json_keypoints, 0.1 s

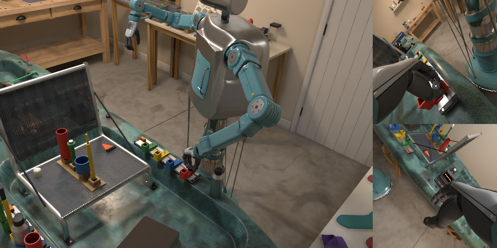R 362 -459 308, -23 -20 -95, 73 61 -31, 44, tips 15 17 125, 23 76 125, 7 76 126. L 238 322 31, -1 0 -100, -38 93 1, 20, tips 15 -29 124, 24 -62 125, 7 -65 125. Base. Camera 662 1452 1066, -27 -79 -55, -96 28 6
{"right": {"points": [390.6, -435.2, 422.4, 339.3, -478.6, 317.9, 385.7, -439.5, 298.4], "thumb": [15.1, 17.4, 124.5], "index": [23.4, 76.1, 125.2], "middle": [6.7, 76.2, 125.6]}, "left": {"points": [238.7, 322.0, 151.3, 230.6, 340.8, 31.4, 245.6, 304.1, 31.2], "thumb": [15.1, -29.0, 124.3], "index": [23.7, -62.4, 124.7], "middle": [6.8, -64.9, 125.3]}, "base": [0.0, 0.0, 0.000]}

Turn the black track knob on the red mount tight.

{"right": {"points": [390.9, -435.3, 422.0, 339.6, -478.6, 317.6, 386.0, -439.6, 298.0], "thumb": [15.2, 17.4, 124.5], "index": [23.4, 76.3, 125.2], "middle": [6.7, 75.9, 125.6]}, "left": {"points": [239.3, 321.2, 151.5, 236.3, 333.9, 31.6, 241.2, 309.6, 31.5], "thumb": [13.1, -40.0, 121.3], "index": [22.7, -58.4, 123.7], "middle": [6.5, -57.6, 122.6]}}
